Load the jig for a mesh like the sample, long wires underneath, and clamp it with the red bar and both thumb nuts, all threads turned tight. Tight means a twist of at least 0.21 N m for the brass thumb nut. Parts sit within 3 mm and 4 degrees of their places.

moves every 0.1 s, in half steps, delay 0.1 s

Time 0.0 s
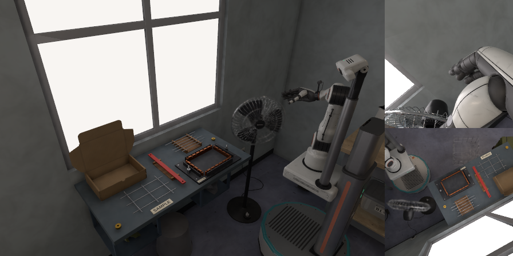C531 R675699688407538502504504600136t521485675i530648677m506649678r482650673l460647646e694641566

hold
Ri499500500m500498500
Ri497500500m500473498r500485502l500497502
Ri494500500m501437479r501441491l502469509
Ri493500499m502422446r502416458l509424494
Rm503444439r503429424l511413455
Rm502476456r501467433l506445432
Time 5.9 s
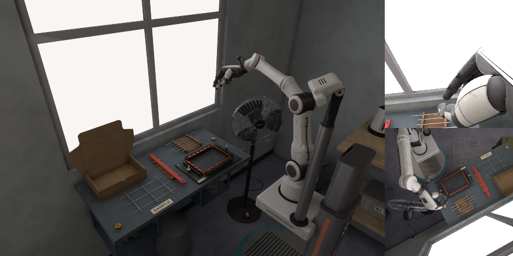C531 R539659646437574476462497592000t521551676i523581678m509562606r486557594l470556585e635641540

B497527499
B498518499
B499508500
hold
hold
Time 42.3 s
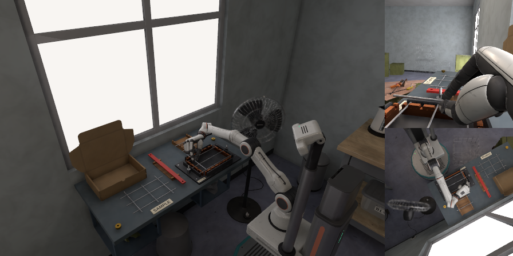C531 R505760586496560420428443460000t522557676i523577678m509564590r486561580l469559573e589727571

Rt502506498i501495498
hold
Rm500500501
R502500498r500500501
hold
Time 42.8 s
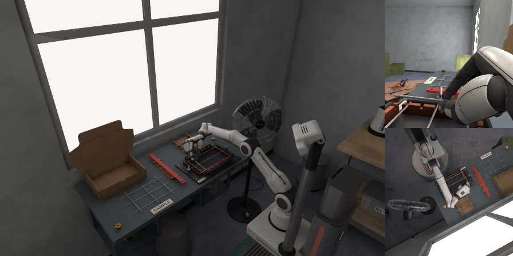C531 R505761586496560420428443460000t522556676i523578678m509564590r486561580l469559573e589727571

hold
hold
R504502499500494500500
R506508499498490500500
R506514499496490499500i501493498
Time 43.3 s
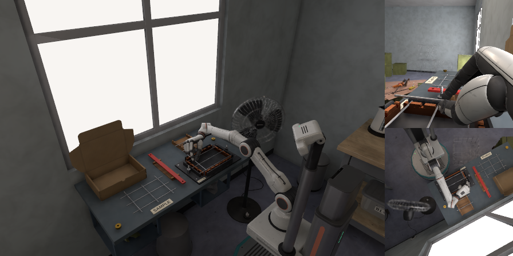C531 R505762586499560420429443458000t522556676i523578678m509564590r486561580l469559573e587730572

R504514501496492499500i500494498r500500499
R502514500
R502514498500498500500
R504506499r499500500
hold
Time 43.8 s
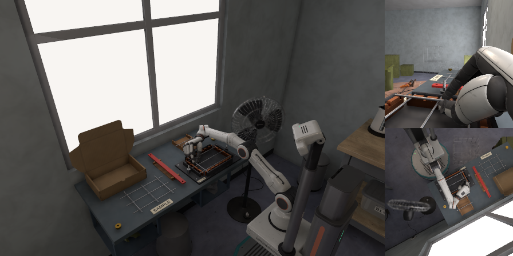C531 R506766586503559419431443456000t522556676i523578678m509564590r486561580l469559573e586734574

R502498498
hold
hold
Rt501504499i501496499
Rt500501500i500499500
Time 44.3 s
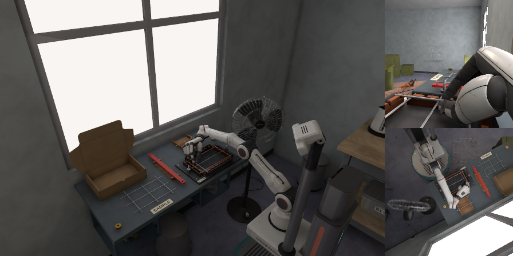C531 R506766586503559419431443456000t522556676i523578678m509564590r485561580l469559573e586734573

Rt500499500i500501500
Rt500499500i500501500
Rt500498500i499502500
hold
Ri500501500
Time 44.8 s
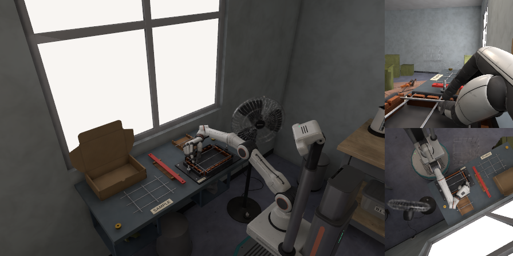C531 R506766586503559419431443456000t522553677i523580678m509564590r485561580l469559573e586734573

hold
hold
Rr501500500l499500500
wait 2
R504496501
R509484504500504500500r499500500l501500500
R514472509500510500500m500499502r499499502l501499502
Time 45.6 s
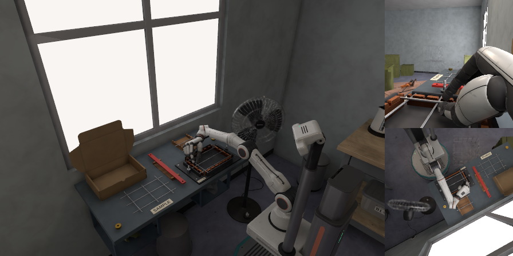C531 R506765586503559419431443456000t522553677i523580678m509564590r486561580l468559573e587733573

R511460515502516500500t500499500m500500503r500498506l502498504
R504458517504518499500i500501500m500497507l502497508
R500464527505524495500m500496507r500496506l501499505
R495476540506532491500t500499500m499499509r500497505l500500504
R491484547508536490500m499501507r500498504l500500502
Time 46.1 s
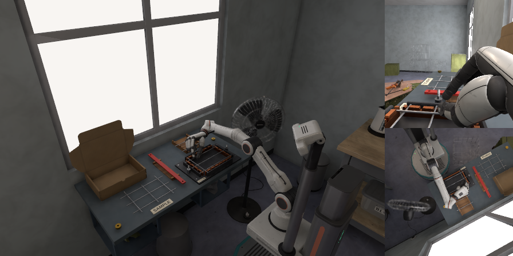C531 R506756592490561421422446468000t522552677i523581678m510560598r486557587l469557580e594723571

R491492547508536490500r500500503l500500502
R491496547508538490500m500500503r500500502l500500502
R491498549507538489500m500500502r500501502l501500502
R493496550507536489500r500501502
R493500552507536489500r500501502l501499501
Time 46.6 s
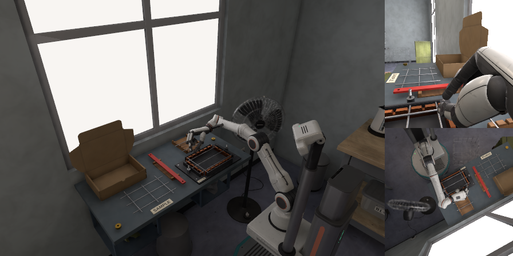C531 R502755606473567431410457493000t522552677i523581678m509562605r486556592l469557583e601714568

R493500552507536489500l500499501
R492500554505536489500l500499501
R490500553505536487500
R492500554505536487500
R493498552503536488500
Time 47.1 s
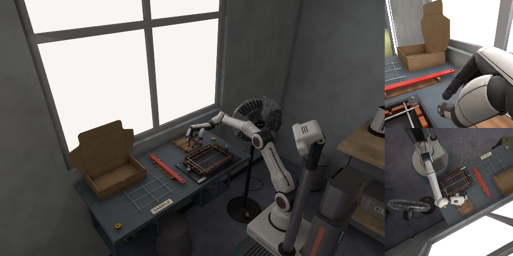C531 R499755622461573444408468522000t522552677i523581678m509562605r486557594l470555584e605709565

R494500554503538486500
R492500556503538486500
R492500554501536488500
R495502552499536487500
R495500552499536487500
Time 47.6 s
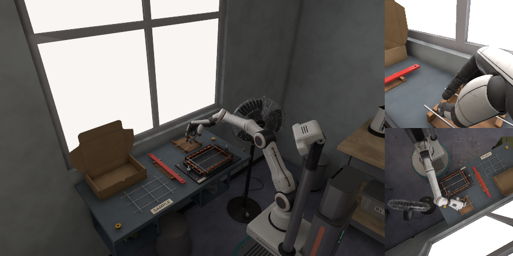C531 R496756638454577457417479552000t522552677i523581678m509562605r486557594l470555584e606706562

R495500550499534487500
R495502550499534487500
R495506550497536487500
R496512546496534489500
R498520536498528491500
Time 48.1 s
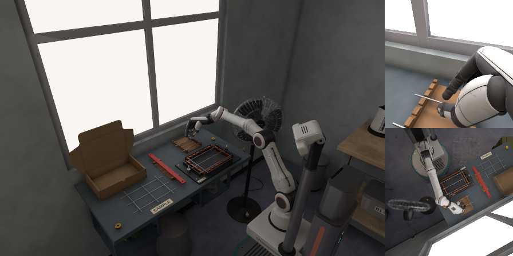C531 R495757651451581467434490574000t522552677i523581678m509562605r486557594l470555584e604707562

R499526522499520494500
R498518510
R500508502
hold
hold
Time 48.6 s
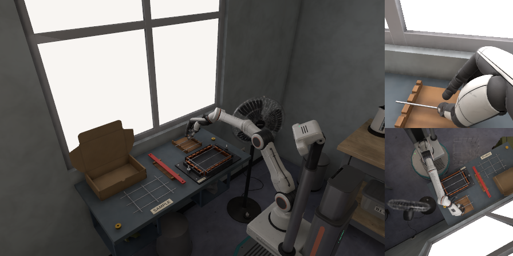C531 R494762657450582473445494583000t522552677i523581678m509562605r486557594l470555584e603708562

R503518497
R505534497500502500500
R502536498
R502524498
R502512498
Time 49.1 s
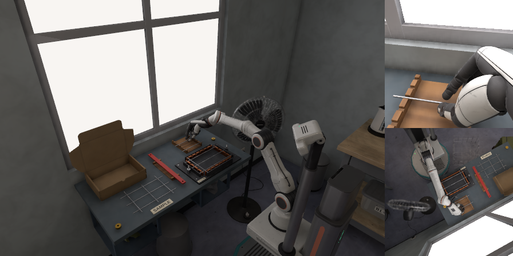C531 R494768657450582474446494584000t522552677i523581678m509562605r486557594l470555584e603708562

R502502498
hold
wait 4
R500498500
hold
hold
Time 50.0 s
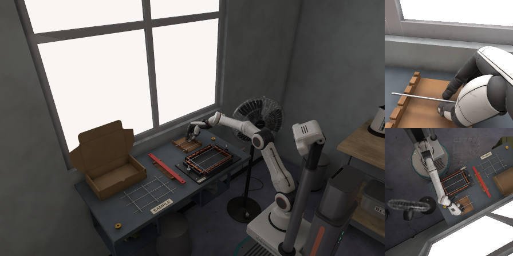C531 R494769657450583474446494584000t522552677i523581678m509562605r486557594l470555584e602708562

hold
Rt500505500i500496500
hold
Ri500495500
Rt500501500i500499500
Rt500506498i501493498m500500499r500501499l501500499
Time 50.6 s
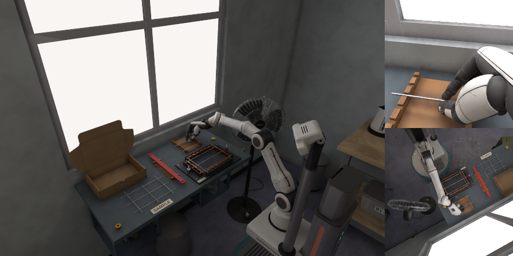C531 R494769657450583474446494584000t522555677i523578679m509562605r486557594l470555584e602708562

Rt501512496i502488496m500500495r500500496l501501496
Rt501515494i503485494
Rt501514495m500500495r500500496l501501496
Rt501515495i502485494m500500496r500500496l501501497
R502496498m500500496r500500496l501501497
R503484497500502500500m500500496r500501496l500500497
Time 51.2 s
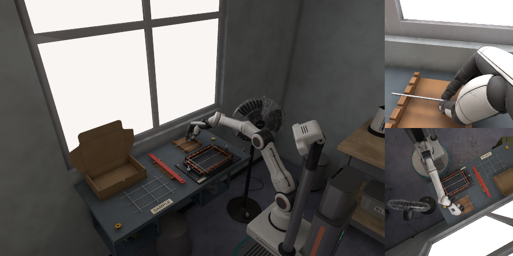C531 R494769657450583474446494584000t522556676i523577678m509562599r486557588l470557579e602708562

R504462493500504498500m500500496r499501496l500500497
R510450484499512496500m500500496r499501496l500501497
R521452472497524495500t502515495m500500496r499501496l500501497
R527464461495532493500m500500496l500501497
R529472453495536493500
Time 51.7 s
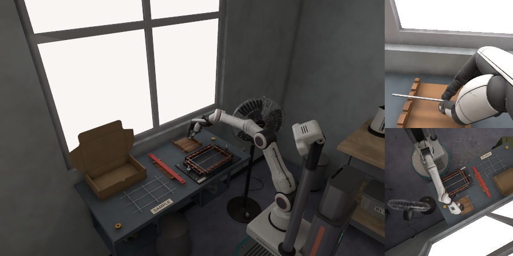C531 R497760653449583479458497591000t521556676i523577678m509562592r486558582l469558574e607699551

R531480452495536493500m500501497r500502498l500501499
R536484451495536495500
R538486449495536497500
R539488445497536497500m500501500r500502499
R537492443497536497500
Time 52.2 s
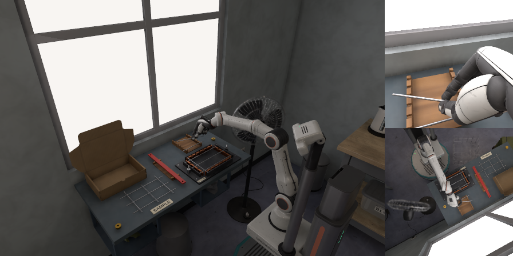C531 R505755642446584492488502599000t521556676i523577678m509563589r486560580l469559572e614690536

R537494443497534497500
R539496443497534497500
R540496439498536500500
R536496438498536500500
R534498440500536500500
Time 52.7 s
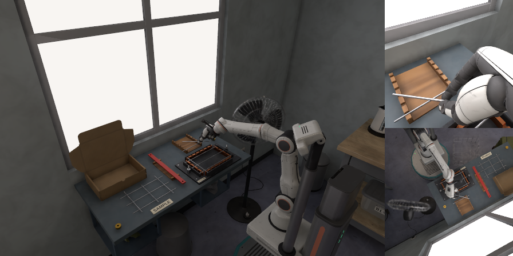C531 R517753626446583510525504597000t521556676i523577678m509564589r486561579l469559572e625684518

R534500440500536500500
R532500438500536500500
R530502437502536500500
R528504439502536500500
R526506440502536500500
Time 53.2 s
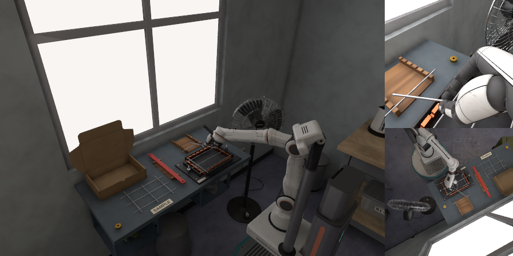C531 R526753611451582530556503583000t521556676i523577678m509564589r486561579l469559572e631684512

R522506439502536498500
R520510439502536498500
R517516442502536498500
R513524450502532498500
R506530462500524498500
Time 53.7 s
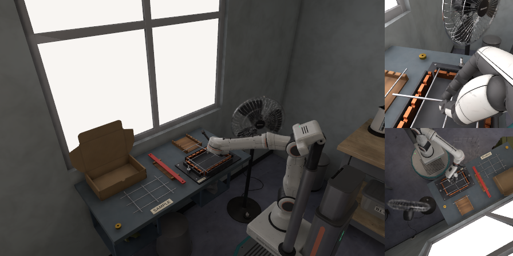C531 R532756596463580548580501559000t521556676i523577678m509564589r486561579l469559572e626684513

R505526479498514498500
R502514490498506498500
R502504498
hold
hold
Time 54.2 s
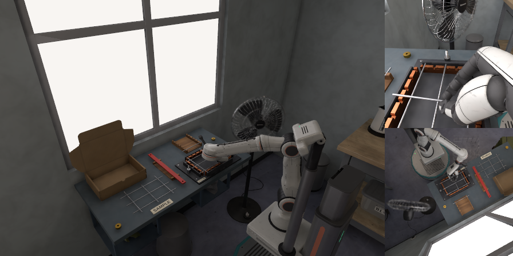C531 R533760592469580552586500552000t521556676i523577678m509564589r486561579l469559572e623684513

hold
hold
R504500501
hold
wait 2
R501510504498496500500
